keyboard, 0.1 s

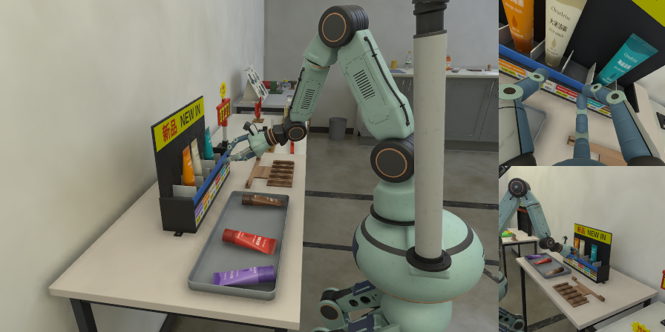R -72 415 1081, -89 44 13, 16 5 99, 39, tips 0 -63 147, 8 4 146, -8 5 147. Base. Camera 567, 0 39 92, 100 1 0

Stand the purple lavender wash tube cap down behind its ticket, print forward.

> d2 f7 s24 e1 l5
